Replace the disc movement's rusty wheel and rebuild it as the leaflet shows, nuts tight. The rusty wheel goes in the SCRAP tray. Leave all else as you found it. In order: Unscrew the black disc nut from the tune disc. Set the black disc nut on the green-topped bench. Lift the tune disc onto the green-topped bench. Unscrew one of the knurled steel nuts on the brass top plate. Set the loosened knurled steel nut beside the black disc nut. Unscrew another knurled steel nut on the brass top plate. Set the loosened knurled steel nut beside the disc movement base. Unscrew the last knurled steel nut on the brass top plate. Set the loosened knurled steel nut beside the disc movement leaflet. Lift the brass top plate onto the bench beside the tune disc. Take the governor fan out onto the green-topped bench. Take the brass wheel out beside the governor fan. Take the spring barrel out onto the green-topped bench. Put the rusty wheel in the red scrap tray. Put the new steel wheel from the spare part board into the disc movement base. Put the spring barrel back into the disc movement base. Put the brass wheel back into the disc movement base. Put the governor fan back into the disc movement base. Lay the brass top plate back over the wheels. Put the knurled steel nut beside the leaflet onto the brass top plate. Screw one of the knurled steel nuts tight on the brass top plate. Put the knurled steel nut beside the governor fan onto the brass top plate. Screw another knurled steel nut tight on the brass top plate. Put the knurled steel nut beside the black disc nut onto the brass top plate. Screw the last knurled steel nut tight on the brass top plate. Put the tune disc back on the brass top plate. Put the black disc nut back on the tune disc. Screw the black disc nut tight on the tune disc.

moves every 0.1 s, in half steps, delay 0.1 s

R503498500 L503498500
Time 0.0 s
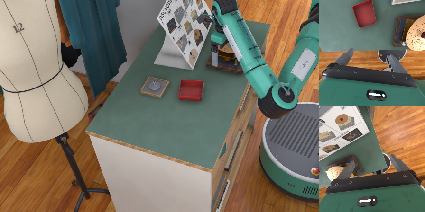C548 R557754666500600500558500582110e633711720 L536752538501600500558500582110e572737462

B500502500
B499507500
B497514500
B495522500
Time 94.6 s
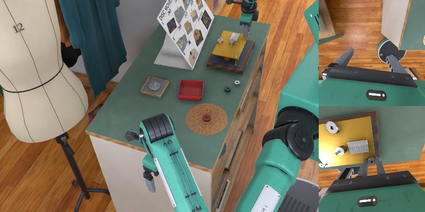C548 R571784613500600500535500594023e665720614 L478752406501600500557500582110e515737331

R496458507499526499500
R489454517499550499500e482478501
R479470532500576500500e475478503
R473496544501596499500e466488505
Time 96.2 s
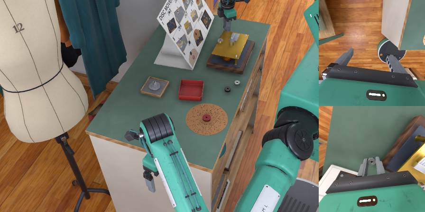C548 R552797641500600500523500403023e640718617 L478752407501600500557500582110e515737331

R500532503
R501518499500502500500
R501508499
hold
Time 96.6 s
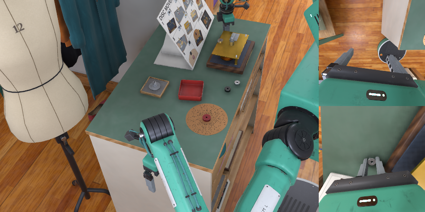C548 R552803642500600500515500401023e638721617 L478752406501600500557500582110e515737331

hold
hold
R501502499
R501500499500500500510
hold
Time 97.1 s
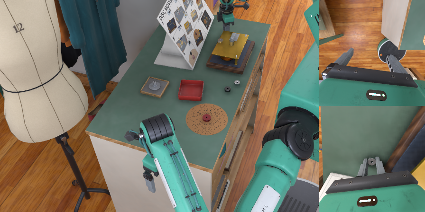C548 R552803642500600500515500401023e638721617 L478752406501600500557500582110e515737331

hold
hold
R503494497
R501484499
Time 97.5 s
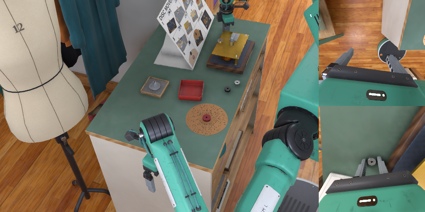C548 R552803642500600500515500401033e638721617 L478752406501600500557500582110e515737331

R501470499500502500500
R500454497500518500500
R501442493500540500500
R499440487500568500500e501472496
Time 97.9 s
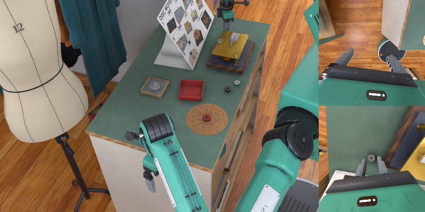C548 R552796641500600500505500400033e639719617 L478752407501600500557500582110e515737331

R496442479500590500500e497466494
R492446469500598500500e494468494
R490452462501602499500e494472494
R489460455501604499500e492474494
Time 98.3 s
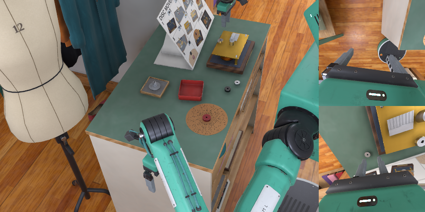C548 R550784636500600500441500419033e640712616 L478752406501600500557500582110e515737331

R488466450500604500500e489476494
R486472446500604500500e487474493
R488478445499604499500e484474493
R486480443499604499500
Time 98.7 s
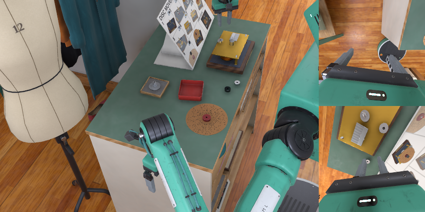C548 R547777625500600501401500485033e639706614 L478752406501600500557500582110e515737331

R486482441500604500500e483492497
R485486442501602499500e482498498
R486490443500594500500e479490496
R488502448500572500500e477486494
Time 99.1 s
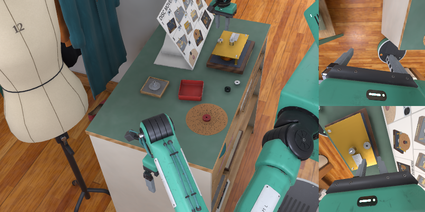C548 R543774612500600501419500558033e636703613 L478752406501600500557500582110e515737331

R490514456500546500500
R494520475500522500500
R500520492
R503512500
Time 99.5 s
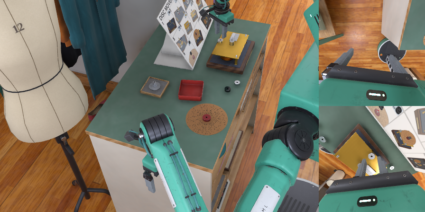C548 R541777605500600501440500580033e632702613 L478752406501600500557500582110e515737331

hold
hold
hold
hold
R503512500
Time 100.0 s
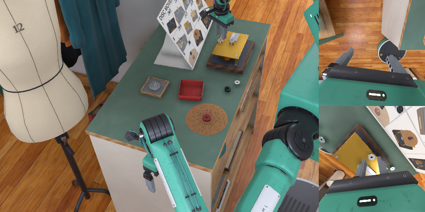C548 R541778605500600501440500580033e632702613 L478752406501600500557500582110e515737331

R501526499
R501532499
R503528500
R503516500
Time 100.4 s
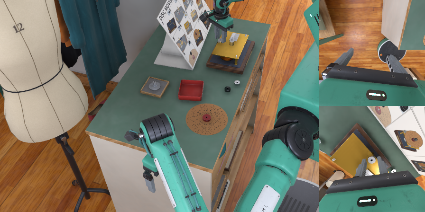C548 R541784604500600500439500580033e631704613 L478752406501600500557500582110e515737331

R503504500
hold
R503498500500500500466
hold
hold
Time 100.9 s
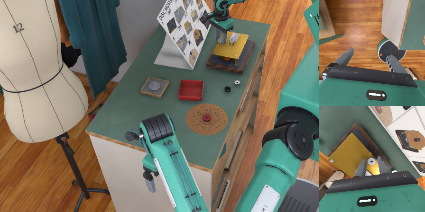C548 R541785605500600501439500580029e631705613 L478752406501600500557500582110e515737331

hold
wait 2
R501498501499454501500
R501498501499408501500e500510503
R503498500499390501500
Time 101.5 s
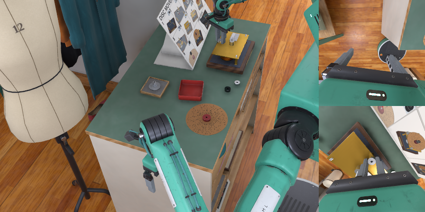C548 R541785604500600500429500571023e631706614 L478752406501600500557500582110e515737331

R503498500499392501500
R503498500499390501500e500512503
R503498500500390500500
R503498500500392500500
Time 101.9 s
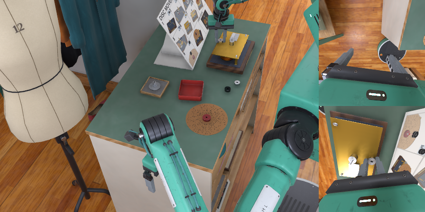C548 R541785605500600500400500495023e632708614 L478752406501600500557500582110e515737331

R503498500499392501500e499508501
R503498500499390501500
R503498500499390501500
R504498501499390501500e499506501
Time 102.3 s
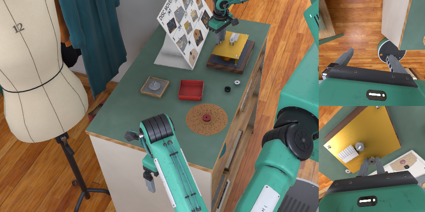C548 R541785604500600500436500423023e632710615 L478752406501600500557500582110e515737331

R504498501499390501500
R504498501499390501500
R504498501499392501500
R504498501497392500500e499508501
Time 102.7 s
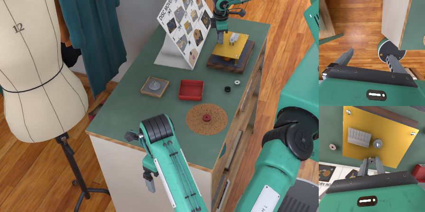C548 R541785604500600501515501401023e632712615 L477752406501600500557500582110e515737331

R504498501499392499500
R504498501500390500500
R506498503500390500500e499506501
R504498504500392500500
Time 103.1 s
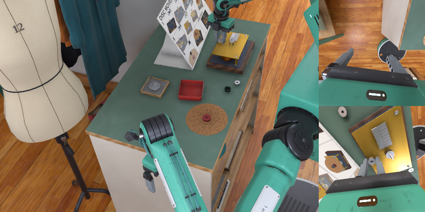C548 R541785604500600500583500445023e633715616 L478752406501600500557500582110e515737331

R503498503500392500500
R503498503500392500500e497504500
R503498503499392499500
R503498503499390499500
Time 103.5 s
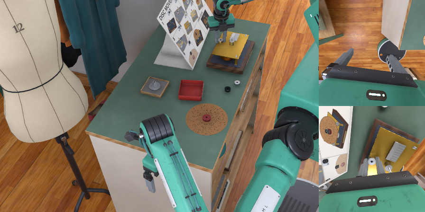C548 R541785604500600500597500524023e633716616 L478752406501600500557500582110e515737331

R503498503499392501500e497502500
R503498503499392501500
R503498503500398500510
R503498503500438500508
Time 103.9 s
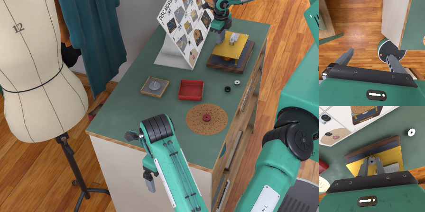C548 R541785604500600500547500588023e633717616 L478752406501600500557500582110e515737331

R501500501499486501500
R501500499500542500500
R501498499500588500500e496492499
R503498500500606500500
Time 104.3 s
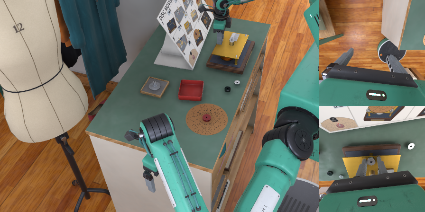C548 R541785605501600500535500594031e633718616 L478752406501600500557500582110e515737331

R503498500501610501500
R503500500500610500500e496492499
R501498499500608500500
R501498499501608499500
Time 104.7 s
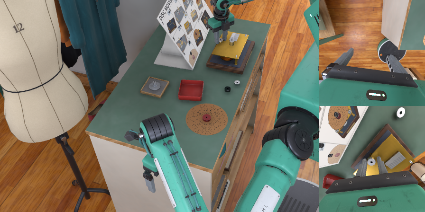C548 R541785605500600500592500538031e633716616 L478752406501600500557500582110e515737331

R501498499501610499500
R503498500500610500500e497488497
R503498500501608501500
R503498500501610501500
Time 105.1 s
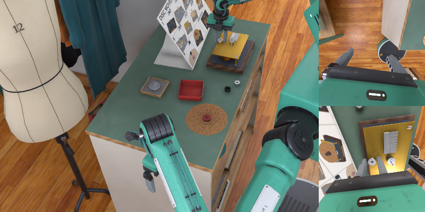C548 R541785605500600500591499458031e633714616 L478752406501600500557500582110e515737331

R503500500500610500500
R503500500500610500500e494488497
R501498499501608499500
R501496499501608499500
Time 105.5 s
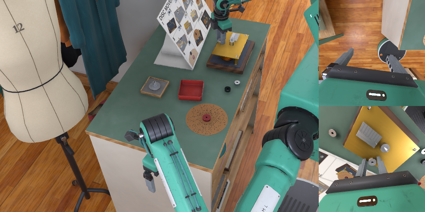C548 R541785605500600500529500404031e633713615 L478752406501600500557500582110e515737331

R503498500500608500500
R503498500501610501500e497488497
R503498500501608501500
R503498500500608500500
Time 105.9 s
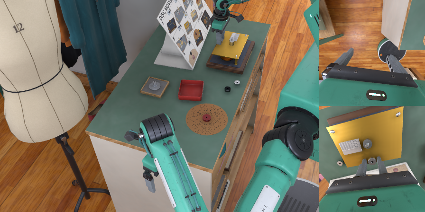C548 R541785604500600500448500414031e632711615 L478752406501600500557500582110e515737331

R503500500500610500500
R501500501501608499500e490486496
R503498500501610499500
R501496499500610500500
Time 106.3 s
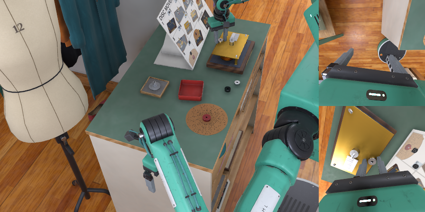C548 R541785605500600500402500480031e632709614 L478752406501600500557500582110e515737331

R501500499500608500500e494490497
R503500500500610500500
R503498500500602500500
R503498500500562500500
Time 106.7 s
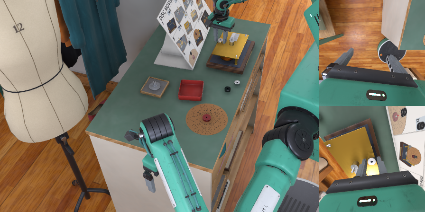C548 R541785605500600500420500559031e631706614 L478752406501600500557500582110e515737331

R501498499500520500500
R503498500500504500500
R503498500500500500469
hold
